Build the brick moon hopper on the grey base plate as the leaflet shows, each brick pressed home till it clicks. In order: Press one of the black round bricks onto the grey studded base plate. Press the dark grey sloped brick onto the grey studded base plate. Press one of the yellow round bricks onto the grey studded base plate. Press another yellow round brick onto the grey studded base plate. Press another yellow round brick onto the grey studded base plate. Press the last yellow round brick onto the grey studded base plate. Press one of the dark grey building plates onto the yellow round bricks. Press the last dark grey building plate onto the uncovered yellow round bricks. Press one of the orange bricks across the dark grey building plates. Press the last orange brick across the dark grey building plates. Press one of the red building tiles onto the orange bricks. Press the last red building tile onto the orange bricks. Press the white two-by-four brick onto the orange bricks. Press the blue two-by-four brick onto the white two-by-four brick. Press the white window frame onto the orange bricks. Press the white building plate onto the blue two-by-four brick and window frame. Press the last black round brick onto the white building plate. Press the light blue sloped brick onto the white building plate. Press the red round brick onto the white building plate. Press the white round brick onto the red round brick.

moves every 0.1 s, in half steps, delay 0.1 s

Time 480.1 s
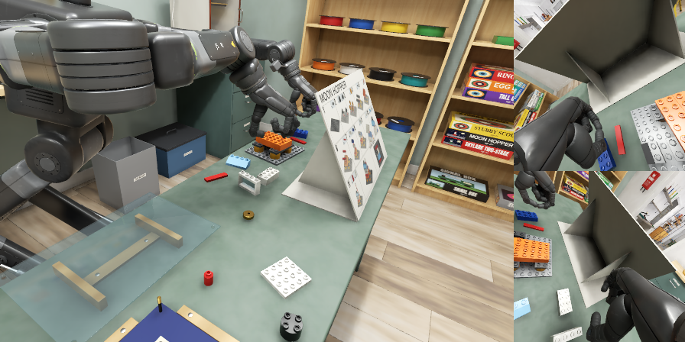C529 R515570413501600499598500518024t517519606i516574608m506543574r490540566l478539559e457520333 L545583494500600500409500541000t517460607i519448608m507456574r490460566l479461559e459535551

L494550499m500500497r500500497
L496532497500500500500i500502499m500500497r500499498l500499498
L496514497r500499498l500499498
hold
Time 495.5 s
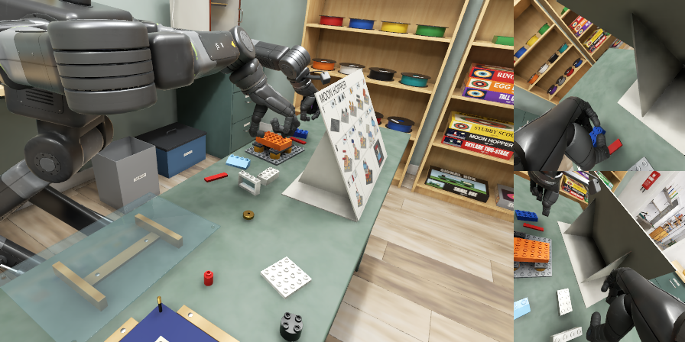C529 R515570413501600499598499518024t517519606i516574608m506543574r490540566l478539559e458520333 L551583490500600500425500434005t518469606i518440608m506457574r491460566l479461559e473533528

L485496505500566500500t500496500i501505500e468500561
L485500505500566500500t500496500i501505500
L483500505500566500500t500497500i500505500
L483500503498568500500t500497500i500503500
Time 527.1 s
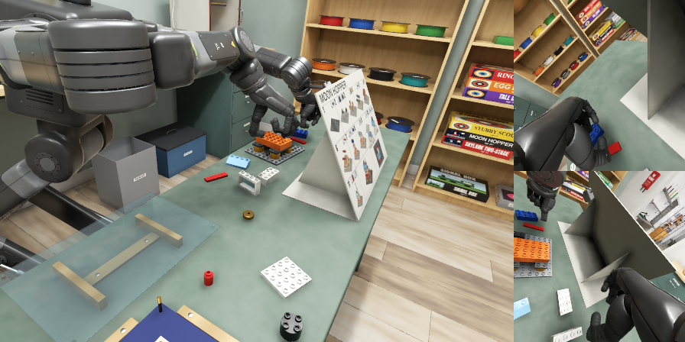C529 R515570413501600499598500518024t517519606i516574608m506543574r490540566l478539559e458520333 L553591494500600500434500425014t517474607i517432608m506456574r490460566l479461560e474536525

hold
hold
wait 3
L496492499t500495500i500505500e503494496
L496482499500502500500
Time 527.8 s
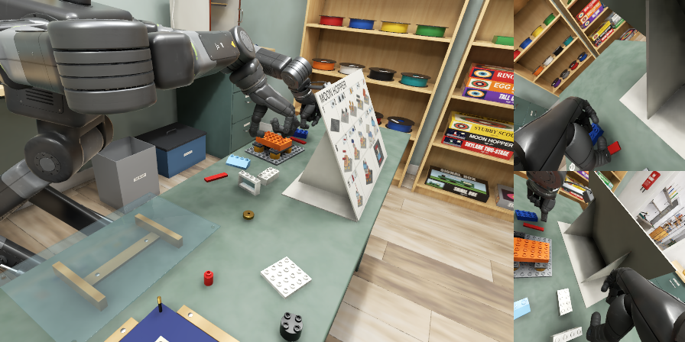C529 R515570413501600499598500518024t517519606i516574608m506543574r490540566l478539559e458520333 L553591494500600500434500425014t517474607i517432608m506456574r490460566l479461560e474536525

L495464497500510500500i500505500
L492450498500520500500i501505500
L490454500500538500500t500499500i501505500
L486468499500552500500t500498500i501505500
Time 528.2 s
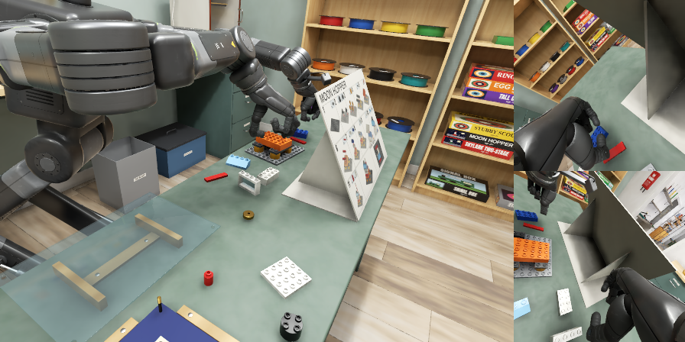C529 R515570413501600499598500518024t517519606i516574608m506543574r490540566l478539559e458520333 L552584494500600500427500431006t517469607i518439608m506456574r490460566l479461560e474532528

L484486499500562500500t500497500i500505500e473496556
L484494499500566500500t500496500i500505500e469500555
L484500499500568500500i500505500e470506551
L482500498500568500500t500497499i501505499e468508547
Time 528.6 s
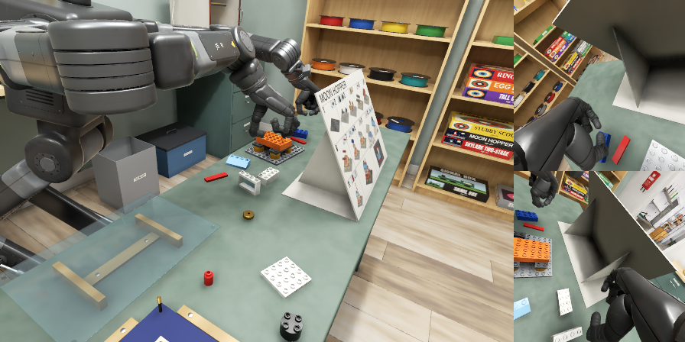C529 R515570413501600499598499518024t517519606i516574608m506543574r490540566l478539559e458520333 L550581494500600500405500468000t517465607i519445608m506456574r490460566l479461560e468530539

L482502498500568500500t500497499
L484498499498566500500t500497500i500502500
L484502499498564500500t500497500i500501500
L484504499500562500500t500496500
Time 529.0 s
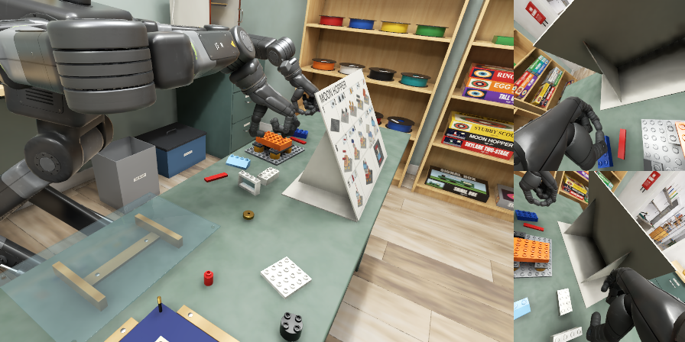C529 R515570413501600499598499518024t517519606i516574608m506543574r490540566l478539559e457520333 L547581494500600500401500515000t518462607i519448608m506456574r490460566l479461560e462531548

L486514499500550500500t500495500
L490528498500534500500t500498499i500503499l500500499
L492548498500518500500t500498498i500503498m500500497r500499498l500500498
L494558499r500500497l500500497e503524495
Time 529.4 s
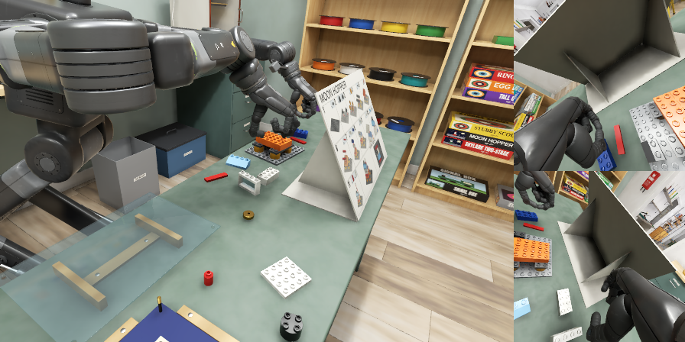C529 R515570413501600499598500518024t517519606i516574608m506543574r490540566l478539559e457520333 L545584494500600500410500544000t517460607i519448608m506456574r490460566l479460559e459534551

L496550499i501503498m500500497
L496532499m500500497r499500497l500500498
hold
Lm500500498r500499498l500499499
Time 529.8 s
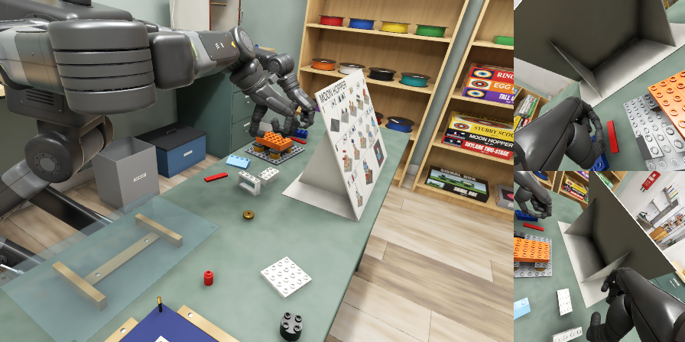C529 R515570413501600499598500518024t517519606i516574608m506543574r490540566l478539559e458520333 L545593494500600500411500545000t517460606i520449608m506456570r490460562l479460556e459537551

L496500497r500499499
hold
hold
Li500502499l501500499
Lt501498499
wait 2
L496514497t500499499
L496528497
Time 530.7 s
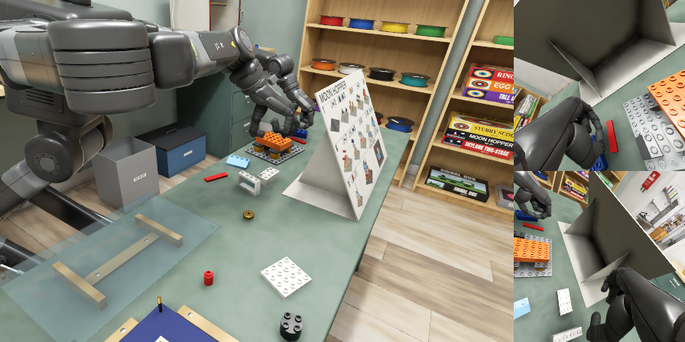C529 R515570413501600499598500518024t517519606i516574608m506543574r490540566l478539559e458520333 L545593494500600500411500545000t518460606i519449608m506456568r490459561l479459555e459537551

L496540497
L496542497i500501499
L496538497
L496530497
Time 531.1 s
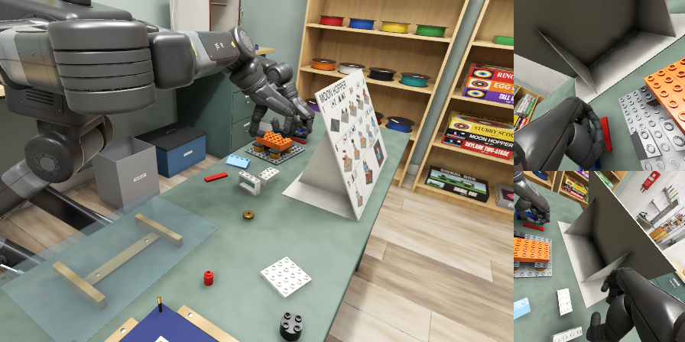C529 R515570413501600499598500518024t517519606i516574608m506543574r490540566l478539559e458520333 L545601494500600500411500545000t517461606i519449608m506456568r490459561l479459555e459540550

L496522497
L496518497
L503512495
L510510490t501496498i501503499m500500499r500500499
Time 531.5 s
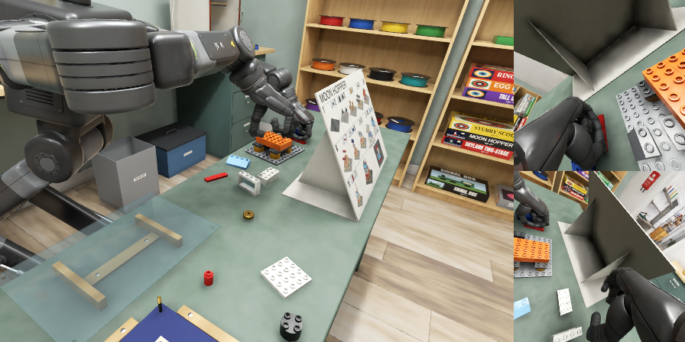C529 R515570413501600499598499518024t517519606i516574608m506543574r490540566l478539559e457520333 L545604494501600500411501545000t517461606i519449606m506456568r490459561l479459555e459542550

L523510484m500500498r500499498l500500499
L534510480m500500497l500500498
L530510481m500499498r500499498
L519510485m500499498
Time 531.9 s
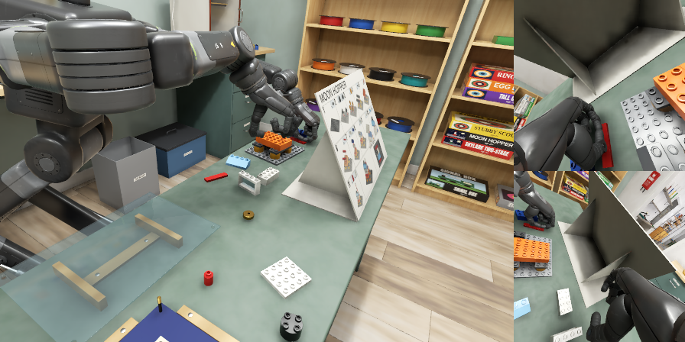C529 R515570413501600499598500518024t517519606i516574608m506543574r490540566l478539559e458520333 L551604491500600499411501545000t518461605i520450606m506456566r490458559l479459553e463543545

Ll500499499
L499506496
L496496497
L496484497
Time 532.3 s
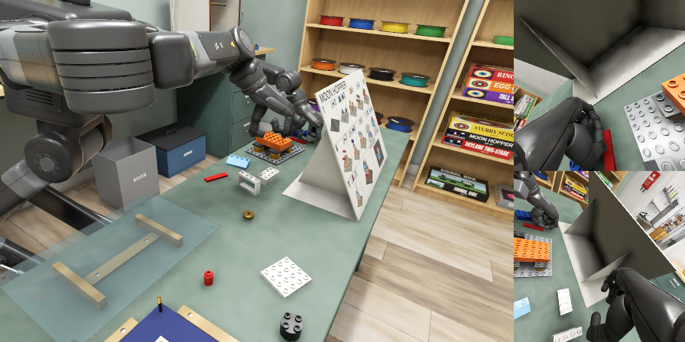C529 R515570413501600499598500518024t517519606i516574608m506543574r490540566l478539559e458520333 L553604490500600500411500545000t518461605i520450606m506455564r490458558l478459552e465544542

L496468497t500499500i499499500m500501502r500500501l501501501e505484497
L496458497t500507502i498490501m500500506r500500502l501502505
L496468499t500510500i498484501m500500506r500502506l500501503
L495488497t500512501i498486501m500500503r500501504l501502504
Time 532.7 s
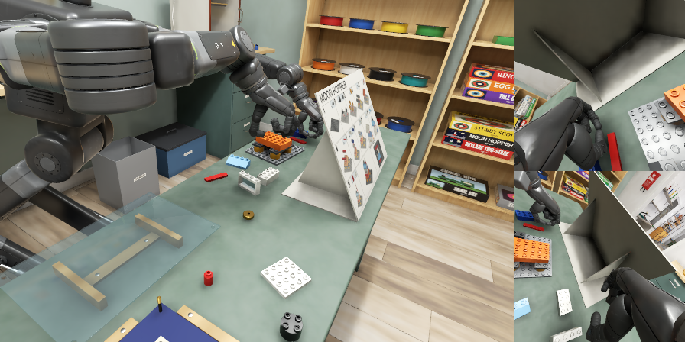C529 R515570413501600499598499518024t517519606i516574608m506543574r490540566l478539559e457520333 L553598490500600500411500545000t518464606i519444607m507456568r490458560l479460555e465540543

Lm500500502r499499503l500501503
L496500497i499497500m500501504r500500502
Lr500501503
L496496497l500500501
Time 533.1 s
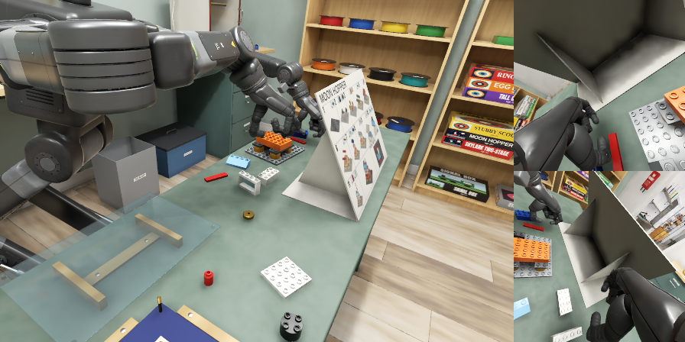C529 R515570413501600499598500518024t517519606i516574608m506543574r490540566l478539559e457520333 L553598490500600500411500545014t518473607i517433608m507456573r490459564l478461558e465540543

L496490497
L496474497500494500500
L494456499500486500500
L494450499500472500500
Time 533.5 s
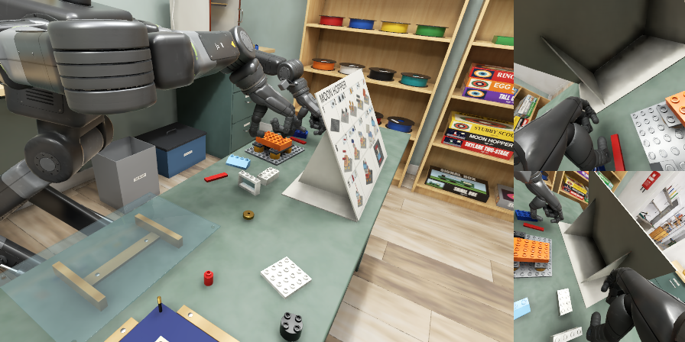C529 R515570413501600499598500518024t517519606i516574608m506543574r490540566l478539559e457520333 L553594490500600500410500543014t518474607i517432608m507457574r490460566l478461559e465539543

L495460497500456500500
L495478497502444500500
L496492497502438500500
L496500497500434500500e520494469
